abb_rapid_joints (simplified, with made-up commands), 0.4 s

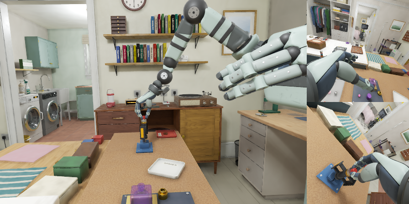R joints 133 7 -36 112 -32 15 -13, 497 -381 152, 1 0 -100, 99 -13 1, 8, tips 13 28 104, 20 48 106, 6 49 105, -8 35 49. L joints 130 103 68 143 39 6 -9, 419 221 330, 29 -83 -48, -95 -30 -4, 81, tips 13 10 103, 18 -89 104, 3 -89 105, -11 -90 102. Torso joints 780. Base. Camera 593 450 338, -17 -98 -14, -99 17 -2
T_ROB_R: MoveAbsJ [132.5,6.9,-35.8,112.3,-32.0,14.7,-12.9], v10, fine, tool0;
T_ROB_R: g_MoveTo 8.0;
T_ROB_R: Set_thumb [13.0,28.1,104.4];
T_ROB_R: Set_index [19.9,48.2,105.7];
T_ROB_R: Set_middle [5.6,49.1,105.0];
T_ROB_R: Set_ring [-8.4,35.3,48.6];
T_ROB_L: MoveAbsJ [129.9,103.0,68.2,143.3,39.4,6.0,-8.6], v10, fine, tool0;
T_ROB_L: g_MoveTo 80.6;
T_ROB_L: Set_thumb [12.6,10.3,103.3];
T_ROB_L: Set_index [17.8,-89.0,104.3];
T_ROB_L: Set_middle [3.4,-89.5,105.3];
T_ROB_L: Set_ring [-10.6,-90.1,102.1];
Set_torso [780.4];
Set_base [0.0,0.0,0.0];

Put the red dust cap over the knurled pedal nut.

T_ROB_R: g_MoveTo 10.9;
T_ROB_R: Set_thumb [13.1,27.1,104.4];
T_ROB_R: Set_index [20.1,49.9,105.6];
T_ROB_R: Set_middle [5.6,50.2,105.0];
T_ROB_R: Set_ring [-8.4,35.5,49.2];
